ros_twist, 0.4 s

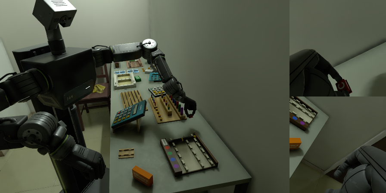R 472 -317 212, 0 0 -100, 91 42 0, 14, tips 13 21 105, 13 58 106, 6 36 62, -8 33 55, -18 33 50. L 595 292 80, 11 -10 -99, -67 -74 0, 8, tips 12 -24 104, 13 -53 105, 6 -37 56, -8 -34 50, -18 -34 46. Base. Camera 791 -566 640, -43 78 -45, 89 45 -7

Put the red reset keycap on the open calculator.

right_twist: {linear: {x: 0.000, y: 0.001, z: 0.000}, angular: {x: 0.00, y: 0.00, z: 0.00}}
right_gripper: {position: 0.013}
right_thumb: {thumb_x: 0.000, thumb_y: 0.000, thumb_z: 0.000}
right_index: {index_x: 0.000, index_y: 0.000, index_z: 0.000}
right_middle: {middle_x: 0.000, middle_y: 0.000, middle_z: 0.000}
right_ring: {ring_x: 0.000, ring_y: 0.000, ring_z: 0.000}
right_little: {little_x: 0.000, little_y: 0.000, little_z: 0.000}
left_twist: {linear: {x: -0.073, y: 0.006, z: 0.052}, angular: {x: 0.10, y: 0.07, z: -0.71}}
left_gripper: {position: 0.000}
left_thumb: {thumb_x: 0.000, thumb_y: 0.000, thumb_z: 0.000}
left_index: {index_x: 0.000, index_y: 0.000, index_z: 0.000}
left_middle: {middle_x: 0.000, middle_y: 0.000, middle_z: 0.000}
left_ring: {ring_x: 0.000, ring_y: 0.000, ring_z: 0.000}
left_little: {little_x: 0.000, little_y: 0.000, little_z: 0.000}
cmd_vel: {linear: {x: 0.000, y: 0.000}, angular: {z: 0.000}}
